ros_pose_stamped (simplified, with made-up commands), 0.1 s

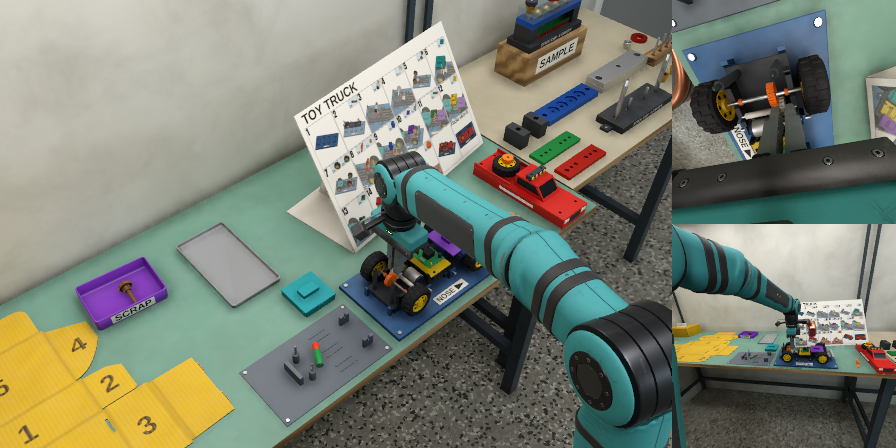R 700 -43 63, 0 0 -100, 98 21 0, 6. Camera -89 504 1098, 64 -33 -70, -47 -88 -1
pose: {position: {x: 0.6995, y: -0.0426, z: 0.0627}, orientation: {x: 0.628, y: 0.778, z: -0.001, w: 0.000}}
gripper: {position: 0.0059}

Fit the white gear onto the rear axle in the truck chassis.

pose: {position: {x: 0.6995, y: -0.0424, z: 0.0625}, orientation: {x: 0.628, y: 0.778, z: 0.000, w: -0.001}}
gripper: {position: 0.0197}
